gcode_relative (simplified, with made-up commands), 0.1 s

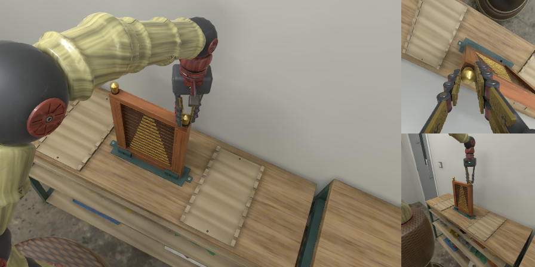R 582 -88 368, -1 0 -100, -52 85 1, 24. Base. Camera 72 -278 1103, 54 15 -83, 42 -90 12

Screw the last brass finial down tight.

G91 G1 X0.0 Y0.0 Z0.0 A0.0 B0.1 C-11.8 S14.1
